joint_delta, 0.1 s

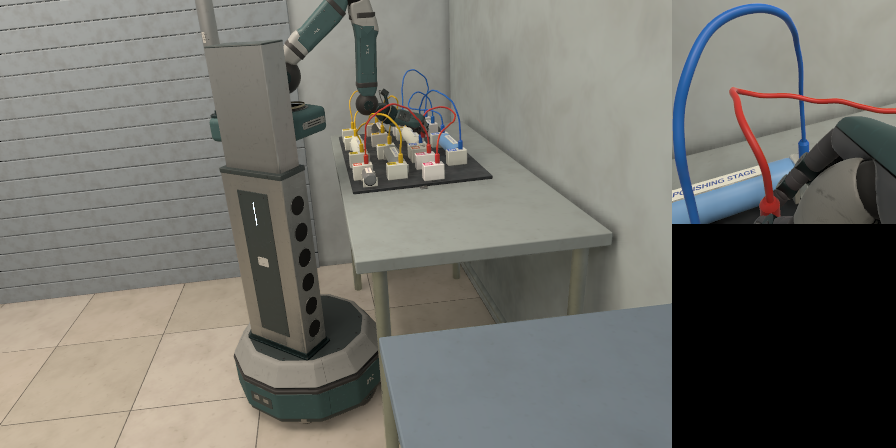R joints 47 40 143 -61 58, 398 -314 919, 72 -3 -69, 0 -100 4, 3, tips 17 33 124, 17 57 126, 6 45 63. Torso joints 685. Base. Camera -1233 -1172 1371, 72 57 -39, 58 -81 -10

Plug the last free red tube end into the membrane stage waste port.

R501524489486499497t502515495i502485494m500500500 B500500500
